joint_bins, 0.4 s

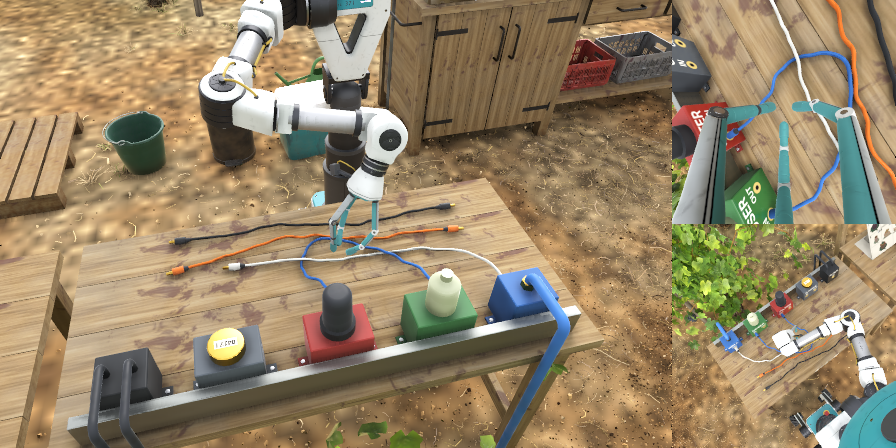R joints 83 31 -97 109 62 -103 -36, 593 -167 849, 19 -41 -89, -37 82 -45, 29, tips 0 -21 200, 18 10 200, -18 11 200. Torso joints 332. Base. Camera 1380 -362 1705, -70 16 -69, 24 97 -1

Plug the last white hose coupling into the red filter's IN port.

139 148 98 136 130 122 162 42 128 128 128 128 128 128 128 128 128 128 128 128 128
